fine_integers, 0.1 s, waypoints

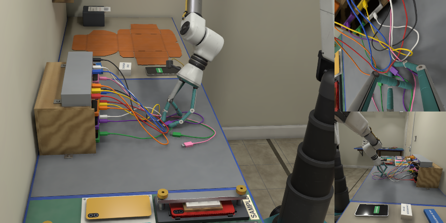R 464 -263 868, 56 11 -82, -80 -19 -57, 49, tips 0 53 154, 18 10 200, -17 10 200. Base. Camera 1068 763 1596, -44 -74 -50, -87 48 5
46363,-26321,86773,-20556,16322,-5357,4944,0,5300,15378,1797,950,19981,-1747,979,19957,0,0,0

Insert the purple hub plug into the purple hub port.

46564,-27135,86600,-20211,16850,-5466,4930,0,5316,15363,1776,952,19982,-1736,1027,19918,49,9,1
